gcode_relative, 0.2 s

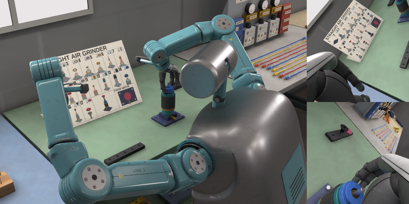R 498 -252 148, 0 0 -100, -9 -100 0, 39, tips 14 20 124, 24 75 125, 6 74 125. L 489 329 293, 0 1 -100, -71 71 0, 3, tips 15 -34 124, 16 -60 126, 6 -44 74. Base. Camera -256 964 861, 50 -73 -48, -83 -56 -1

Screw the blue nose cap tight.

T1 G91 G1 X0.5 Y0.5 Z0.7 A0.0 B-0.4 C-18.6 S24.4
T2 G91 G1 X0.0 Y0.0 Z0.0 A0.0 B0.0 C0.0 S3.2
